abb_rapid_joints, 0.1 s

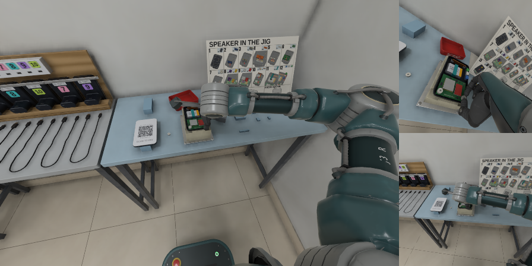R joints 90 48 -91 123 52 -88 89, 513 -114 76, 0 0 -100, 97 -23 0, 1, tips 18 34 107, 19 55 107, 7 46 63, -10 43 56, -22 42 51. Torso joints 580. Base. Camera 129 -17 497, 63 -11 -77, -18 -98 0
MoveAbsJ [89.6,48.2,-91.1,123.0,51.6,-88.1,89.4], vmax, fine, tool0;
g_MoveTo 1.2;
Set_thumb [18.2,34.2,107.4];
Set_index [19.2,55.2,107.3];
Set_middle [6.7,45.6,62.6];
Set_ring [-10.3,42.9,56.0];
Set_little [-21.9,41.7,50.7];
Set_torso [579.7];
Set_base [0.0,0.0,0.0];

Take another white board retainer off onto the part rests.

MoveAbsJ [90.5,45.5,-90.2,122.4,53.1,-90.8,91.2], vmax, fine, tool0;
g_MoveTo 0.0;
Set_thumb [18.9,40.0,104.6];
Set_index [19.9,51.0,105.0];
Set_ring [-10.4,43.1,55.8];
Set_little [-20.9,41.9,51.3];
